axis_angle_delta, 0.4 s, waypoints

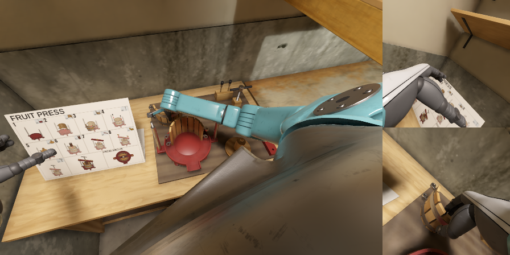R 535 -281 99, -1 0 -100, 89 -45 -1, 30, tips 15 25 125, 21 69 125, 4 69 125. L 432 120 400, 55 -77 -32, -81 -59 1, 96, tips 15 12 123, 21 -106 124, 4 -106 125. Base. Head -39 55. Camera 82 -46 711, 44 -36 -82, -63 -77 0

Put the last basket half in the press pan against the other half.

right position: -0.1 0.0 -1.3; rotation: -0.07 -0.19 0.98 0.5; gripper: 1.4; thumb: 0.0 0.9 0.0; index: 0.0 -0.8 0.0; middle: 0.0 -0.8 0.0
base: -0.1 -0.1 0.0
head: 0.1 0.0
